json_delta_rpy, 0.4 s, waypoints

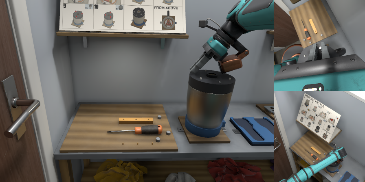R 486 148 242, -3 57 -82, 100 7 0, 15. Base. Camera -226 185 451, 89 22 -41, 25 -97 3

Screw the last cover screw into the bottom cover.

{"arm": {"position": {"x": -0.7, "y": -0.1, "z": -0.1}, "rotation": {"roll": -0.1, "pitch": 0.3, "yaw": 49.4}}}
